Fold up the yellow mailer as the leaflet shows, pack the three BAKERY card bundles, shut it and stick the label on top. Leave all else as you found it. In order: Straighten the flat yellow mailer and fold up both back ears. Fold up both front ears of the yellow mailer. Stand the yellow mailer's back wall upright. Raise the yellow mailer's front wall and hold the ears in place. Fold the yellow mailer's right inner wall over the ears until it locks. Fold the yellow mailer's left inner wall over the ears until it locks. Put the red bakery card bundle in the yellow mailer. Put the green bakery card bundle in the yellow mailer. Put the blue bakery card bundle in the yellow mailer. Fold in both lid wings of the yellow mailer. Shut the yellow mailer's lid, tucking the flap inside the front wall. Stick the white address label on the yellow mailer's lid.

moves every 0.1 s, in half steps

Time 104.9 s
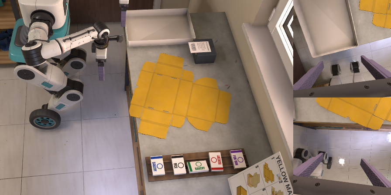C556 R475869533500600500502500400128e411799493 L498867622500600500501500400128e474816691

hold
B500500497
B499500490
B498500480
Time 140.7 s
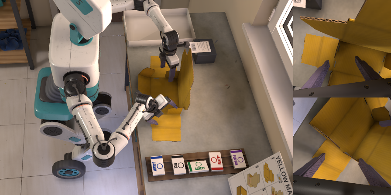C556 R556895485546584527571446546116e486835402 L556885541505600499545497411084e521825609

L477456508492434492500
L463468511492434492500
L454480515491434495500
L449488517491432495500
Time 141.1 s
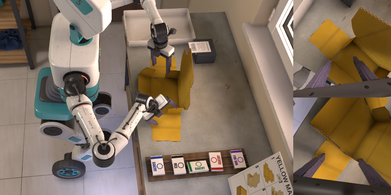C556 R556895485546584527571446546116e486835402 L547878544513599497582488444076e518820617

L448496516493432494500
L449504513492434492500
L451512512493436494500
L463518509494446496500e493488505
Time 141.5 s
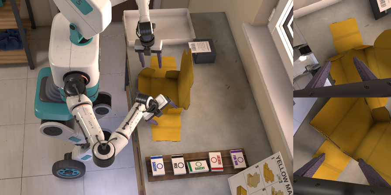C556 R556895485546584527571446546116e486835402 L536879547520598499597480489076e515818622

L476522504497458497500
L487514501497478499500
L497506499498494501500
hold
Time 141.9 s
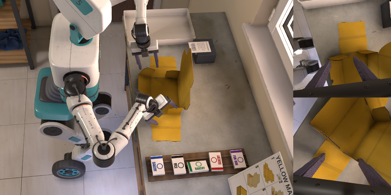C556 R555895485546584527571446546116e486835402 L533881548521598500598479503076e514817622

hold
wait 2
L504502498
L504504498
hold
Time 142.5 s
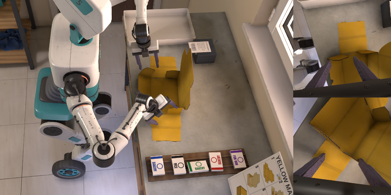C556 R555895485546584527571446546116e486835402 L534881547521598500598479503076e515817622

hold
hold
L500518500500502500500
L498534501500504500500
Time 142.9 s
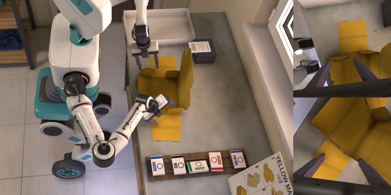C556 R555895485546584527571446546116e486835402 L533884548521598500598479502076e515818622

L504534500500504500500
L514522498
L526504500501500502500
L535492500500500504500
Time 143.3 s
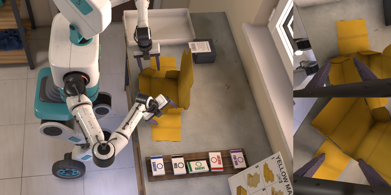C556 R555895485546584527571446546116e486835402 L536886548520598500598480501077e515820622

L543494499501500506500
L548500499501500506500
L548508499501500506500
L548516501501500506500
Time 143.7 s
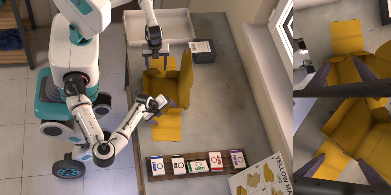C556 R555895485546584527571446546116e486835402 L545884547512599500599488500077e516821620

L546522502501500506500
L544530501501498506500
L538534501501498506500
L530538500501500508500
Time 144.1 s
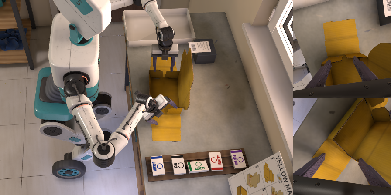C556 R555895485546584527571446546116e486835402 L553886548505600499600495501076e518823616

L522542501501500508500
R493528499 L513544501501500506484
R490508502 L507540501501500502500
R488484498498504512460
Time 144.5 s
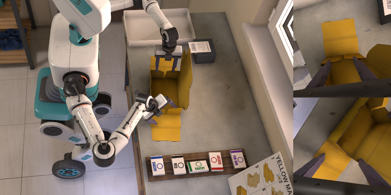C556 R554895485544586527573449546116e487835402 L555888547500600500600500501066e519825614

R492456466494514518460 L505540502
R500438428490528528460
R506462402486540539460
R515492392484548544460e529474518
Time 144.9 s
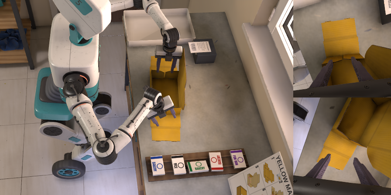C556 R554885469528595511590470530076e488831403 L555888547499600500600501501063e519825613

R517522393483552546460 L505536502502500499507
R515542402482548545460
R509556429486534534460
R505554455492518517460
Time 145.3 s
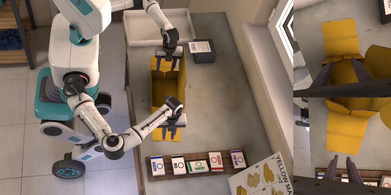C556 R556893451502600496600498503018e495830408 L555888547499600500600501501062e519825613

R503534477496508506472 L505534502499500498500
R503514492
R503504501498500501500
hold
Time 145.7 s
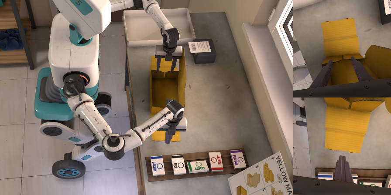C556 R556896449500600495600500501000e496831408 L555888547500600499600500501062e519825614

hold
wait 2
R504504500
R506506499
R506506499
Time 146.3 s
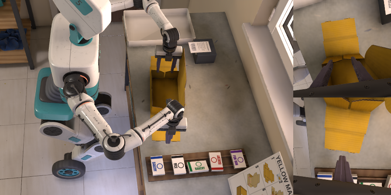C556 R557896449501600494600499501000e496831408 L555888547500600499600500501062e519825614

hold
hold
R502522499492502501500
R499542498485502500500
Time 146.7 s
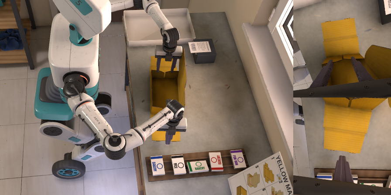C556 R556899449500600490600500500000e497831409 L555888547500600499600500501062e519825614

R501544502
R502534504
R503520507
R503510512
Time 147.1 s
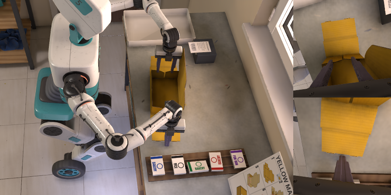C556 R556904449501599487600499500000e499833410 L555888547500600499600500501062e519825614

R502508519501500502500
R501508523
R502500519e507490506
R503492516
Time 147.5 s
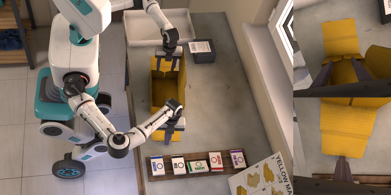C556 R556904451500599486600500499000e500832411 L555888547500600500600500501062e519825614

R503482516
R503480518
R503486518
hold
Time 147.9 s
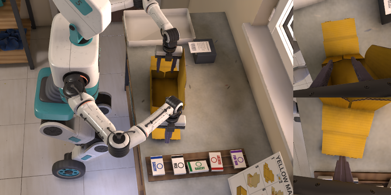C556 R556900452500599485600500499000e500831411 L555888547500600500600500500062e519825614

hold
hold
R503490518513498499500
R503478523522498500500
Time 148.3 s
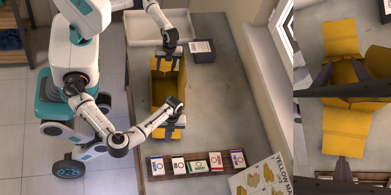C556 R556899452501599489600499499000e500831411 L555888547500600500600500500062e519825614

R505476526535498500500
R503480527546498500500
R503486533550500500500 L505534502493500499500
R503492533550500500540 L505534502482500499500
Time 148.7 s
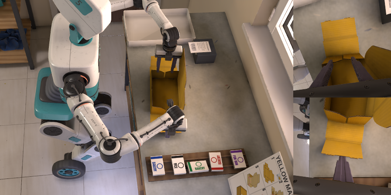C556 R556894457500598520600500500000e493832406 L555888547500600495600500500062e519826615

R506504534548500499540 L505534502476502499500
R506516534543500499540 L505534502476500499500
R505526533535500500540 L505536502478500499500
R503524527526502500540 L504536505482500499500
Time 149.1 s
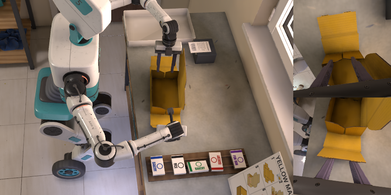C556 R556897464500588548600500499060e488837403 L555888547500597476600500500061e515830625

R504496520514514498540 L504536505491500499500
R505466517504526500522
R505450528498532501500
R508446544497532499500
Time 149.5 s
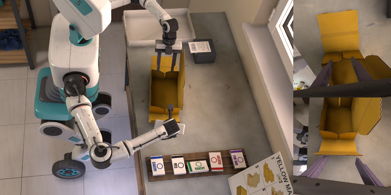C556 R556890468509587549598500482092e484836401 L555888547500596473600500499061e514832628

R510454559498534501500e507478506 L503536503
R509466561498536505500 L502536504503500501510
R508484566498534510500
R505502568497532514500
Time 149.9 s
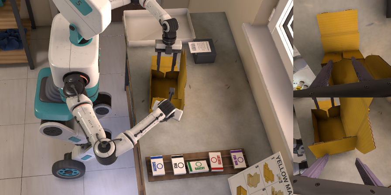C556 R557883482516588544591504458092e488832403 L555887547501596472600499500068e514832628

R504516572496528517500 L502538506504500500497
R506524569492524517500
R506524550479516507500
R504526531463510494500
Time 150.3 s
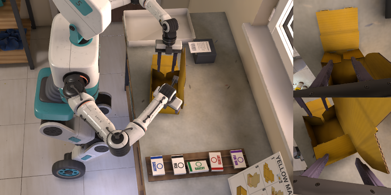C556 R557885493515594531583505445092e500829412 L556888547501596472600499500062e514832628

R499538513451510488500
R499552507450514484500e558470565
R499572507459514485500
R504560498471508484500 L499536503
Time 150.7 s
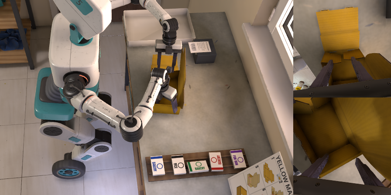C556 R556894495525597500578479441092e512823424 L555888547501596472600499500062e514832628

R507532486485488491500
R513518484496466500500
R514512477499456503500
R507512475498454501500
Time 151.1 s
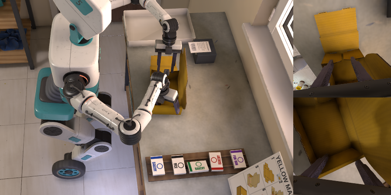C556 R559895493527596506587478457092e511825422 L555888547500596472600500499060e514832628

R498512481492460501500
R498514486485468500500
R500514489482476499500
R500514489482478499500
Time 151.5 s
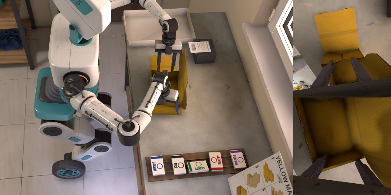C556 R559895492526596504591477467092e510826421 L555888547501596471600499500060e514832628

R500514489487480499500
R500514489488484498500 L503536507507500501516
R499514492494498496500e501496502
R499508492497512493500e497490497
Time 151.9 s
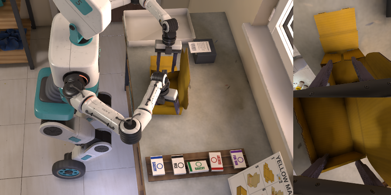C556 R558896492528596500590474464092e511825423 L555887547501596472600499499073e514832628

R499480494488516481500e507482512 L501538508505498502500
R503452501479508472500e513468525
R508460508489478479500e493476499
R508488509499450492500
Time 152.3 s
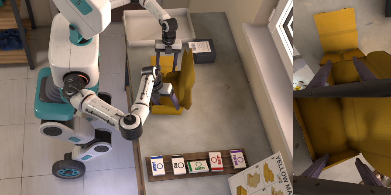C556 R558889492543590495586458471093e511820425 L555887547502596471600498500074e514832628

R509504505494452502500
R509510496484466509500
R506518489482482510500
R504524483484496504500 L499540509
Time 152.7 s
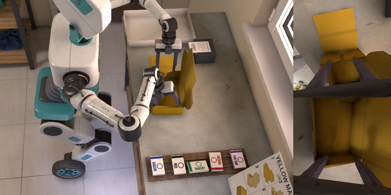C556 R559890494541591499591459492092e510821423 L555887547502596471600498500074e514832629

R503530481
R502536480
R502538480
R501544478
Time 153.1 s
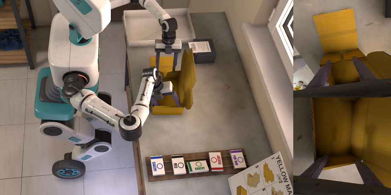C556 R559891495543590497590457493093e511821424 L555887547502596471600498500074e514832628

R501544478
hold
hold
hold
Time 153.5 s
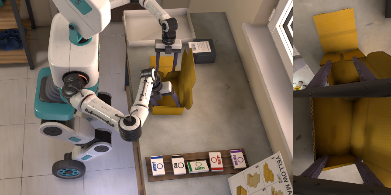C556 R559891495545589497589455493093e511822424 L555887547502596471600498500073e514832628

R501522491501508513500 L501540506506500504486
R502504504505512513460
R500490520505500513460
R498480536507488512460
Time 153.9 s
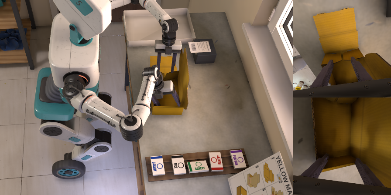C556 R559890497540592500591460491091e512821425 L555888547501596472600499499061e514832629

R496484536512502512500
R495496530516528513460e513492521 L502528506
R494504527523554518460e515498520 L503506503
R493506525531570522460e511502515 L505482507507500501460
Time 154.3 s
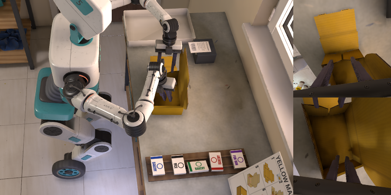C556 R557888504530595505588475461009e514820429 L556887547500596473600500500049e514832628

R492510521534576523500 L507466543513500501460
R489514515534576523500 L505464585519500498461
R489520509532576523500 L505490613523500499500
R490526502532578523500 L503520620524500501500e471488545
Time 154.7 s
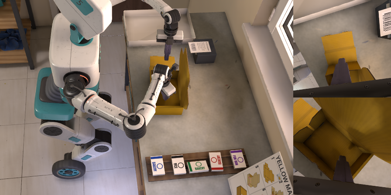C556 R555891507518597515553503415000e515824428 L556883566500599487600500500000e511827632

R491526495534578523500 L503544614524500501500
R491526493531574522500 L501560606523500499500
R492526492525556518500e476518469 L501558584520500500500
R492528492515536511500 L500548561513500501500
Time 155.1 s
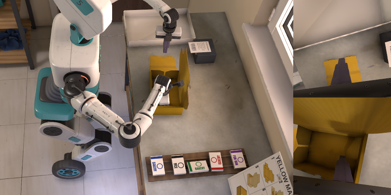C556 R553897505514595527505527404000e510829421 L557894587500600503600500500000e506829640

R493534494509518505500 L500526530509500501500
R497540499
R500542500
R500540500500500500500 L500502500
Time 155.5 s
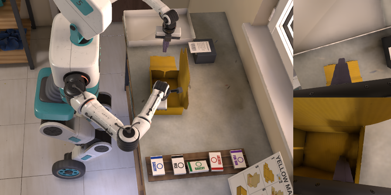C556 R553903505514594529500530405000e509833419 L556896590500600505600500499000e506830641

R500534500
hold
hold
hold
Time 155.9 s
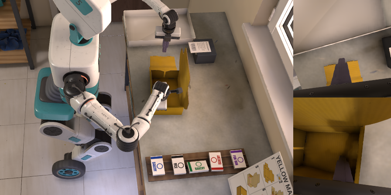C556 R553903505514594530500530405000e508833419 L556896590500600505600500500000e505830641

L496522500506494499500
L490540502513492501500
L493542499512494502500
L500532496
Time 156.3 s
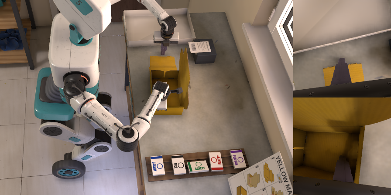C556 R553903505514594530500530405000e508833419 L554903590499599512600500504000e507832639

L502520490500500500500
L503508486
L504508479
L502506475
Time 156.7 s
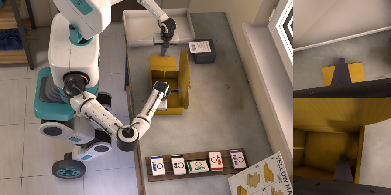C556 R553903505514594530500530405000e509833419 L554904588500599514600500504000e508832638

L502500475
L502492475
R501532502498500501500 L502482473
L504478472
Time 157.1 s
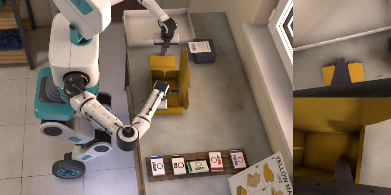C556 R553903505514595529500529404000e509833419 L555902588499599515600500505000e509831637

L502486473
hold
hold
hold
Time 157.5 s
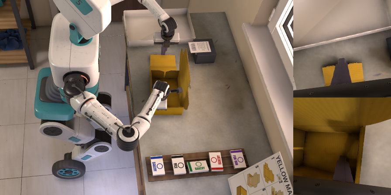C556 R553903505514595529500529404000e509833419 L555900588500599516600500505000e509831636

L502490475485502500500
L502478473474502500500
L501476471462502499500
L501480471454502498500
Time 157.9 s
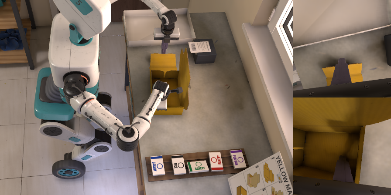C556 R553903505514595529500529404000e509833419 L555896585501600498600499505000e506831641

L502486469448502500500
L503492466450502500540
L505504465454500498540
L503516466456500499540
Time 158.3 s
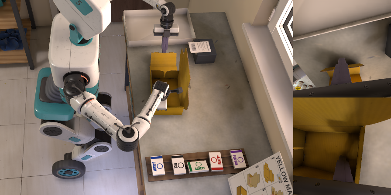C556 R553903505514595529500529404000e509833419 L555894579502594467600499504000e497837650

L505526470463500500540
L506524473474498500540
L504496479487488499540
L502468480496476500540e488480512
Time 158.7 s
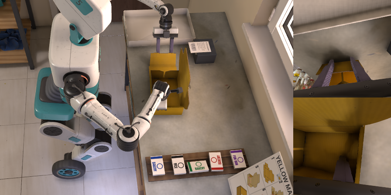C556 R553903505514595529500529404000e509833419 L556896574506586449599500511065e493843653

L504450468501468502536
L504446453503468501500
L508454447503466503500
L508464442502466506500
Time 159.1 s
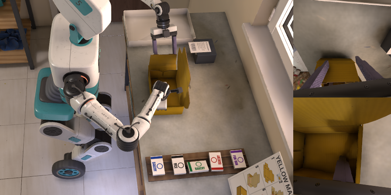C556 R553903505514595529500529404000e509834419 L556885564516587453594501534092e495836652

L508484436502468510500
L506500432502468514500
L505516430503472518500
L505524430507476517500
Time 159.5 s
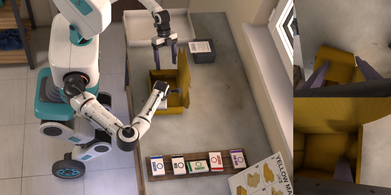C556 R553903505514595529500529404000e509834419 L557885551515590460584510554091e505832642

L505524450520484507500
L503528471537490495500
L501530493549490488500
L501534497549486483500
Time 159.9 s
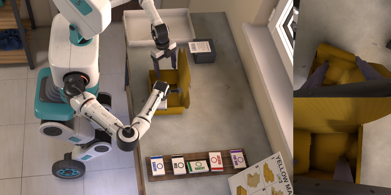C556 R553903505514595529500529404000e509833419 L557888545523597489578489562092e515825625

L497544499538488486500
L497552503525496494500
L499552509512518503500
L504550514504538514500e497518523
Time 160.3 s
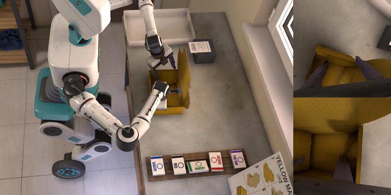C556 R553903505515595529500529404000e509834419 L557891545533594504577470556093e518821614

R501534502 L506550515496548517500
L510550513495548515500
L505550511501540517500
L498550512511532517500
